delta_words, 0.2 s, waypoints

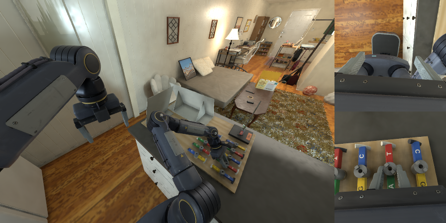R 349 661 330, 48 76 -43, -67 0 -74, 27. L -202 294 265, 0 100 0, 80 0 60, 110. Base. Camera 700, 0 62 78, 100 0 0

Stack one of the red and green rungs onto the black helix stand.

R left 1 up 5 tipaway 0 close 27 L right 0 B500500500
